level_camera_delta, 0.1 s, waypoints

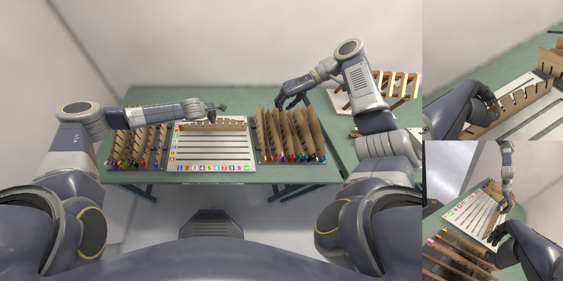R 311 428 439, 0 100 0, -100 0 0, 16, tips 15 32 124, 24 62 125, 6 63 125, -9 40 66, -22 39 59. L 11 547 480, 26 96 5, -8 7 -99, 13, tips 15 -33 125, 21 -61 126, 4 -61 125, -13 -62 122, -28 -63 109. Base. Head 0 57. Camera 664, 0 84 54, 100 0 0

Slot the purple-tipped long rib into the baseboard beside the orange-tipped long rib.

R500500501500501500501t500499499i500500500m500500500r500500501l500500501 L492464499500500500502t500500500i500500500m500499500r500500500l500498500 B500500499 E499499
